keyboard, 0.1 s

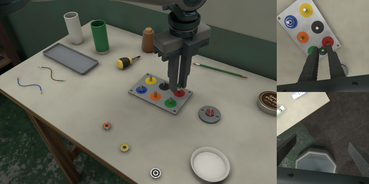R 290 277 -109, 0 100 0, 23 0 -97, 128. L 86 438 468, 0 100 0, 88 0 48, 21. Camera 1293, -4 70 71, 100 5 0

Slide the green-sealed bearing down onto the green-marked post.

L> a4 f4 s5 x21
